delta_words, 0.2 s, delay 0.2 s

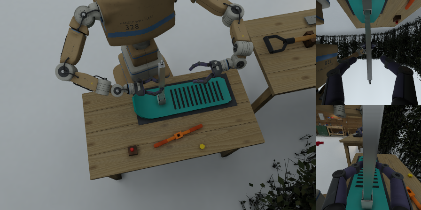R 8 1136 567, 97 16 20, 20 0 -98, 21, tips 0 -18 146, 0 20 146. L 183 1086 602, -95 26 -20, 20 0 -98, 59, tips 0 38 146, 0 -37 147. Base. Camera 1379, -1 93 37, 100 1 0

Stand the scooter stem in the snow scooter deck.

R left 2 down 1 tipaway 0 close 13t500501500i500499500 L right 0 close 1t500500500i500500500
